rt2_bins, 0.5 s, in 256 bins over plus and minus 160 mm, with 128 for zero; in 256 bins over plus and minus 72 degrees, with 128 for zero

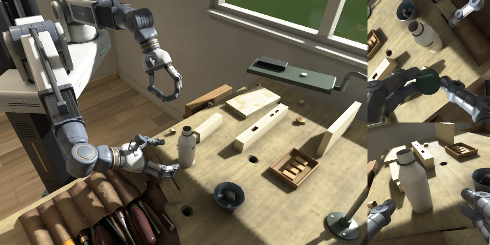R 513 -455 101, 77 50 -40, 49 -86 -12, 88, tips 0 -53 145, 12 52 147, -12 51 146. L 503 -276 194, 39 -38 -84, -91 -3 -41, 26, tips 0 22 145, 12 -19 147, -12 -21 147. Camera 599 -995 680, -5 77 -64, 100 7 0

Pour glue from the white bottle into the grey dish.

0 113 152 150 128 106 125 77 128 128 128 128 128 128 128 128 128 128 128 128 127 129 129 233 128 128 128 128 128 128 128 128 128
